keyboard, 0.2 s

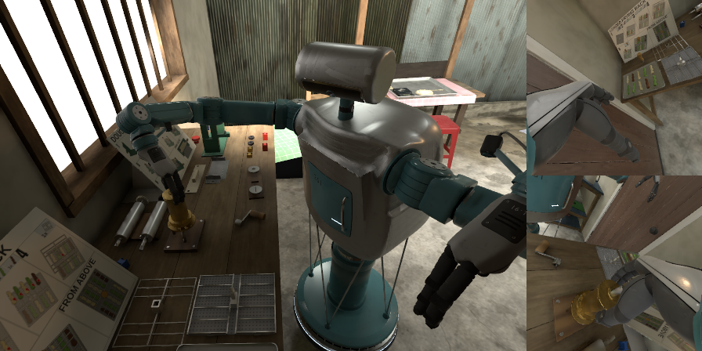R -280 466 625, 0 100 0, 63 0 -78, 66, tips 15 6 124, 21 87 125, 4 87 126. L 228 336 216, 0 100 0, 88 0 47, 96, tips 15 12 123, 21 -106 124, 4 -106 125. Base. Camera 642, -3 56 83, 100 6 0

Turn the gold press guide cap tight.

-
